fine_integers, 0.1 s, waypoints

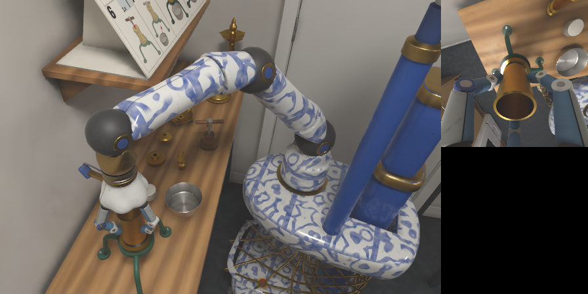R 353 460 175, 0 0 -100, -53 -85 0, 45, tips 0 -30 145, 27 16 146, -25 15 145. Base. Camera 55 755 773, 26 -68 -69, -92 -40 5
35316,45978,17494,30189,-8573,61,4482,0,-3037,14536,2746,1552,14556,-2525,1489,14483,0,0,0

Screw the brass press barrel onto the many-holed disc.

35458,45848,16260,30199,-8553,84,2971,0,-723,13537,-301,-402,12837,196,-75,12982,35,-30,0
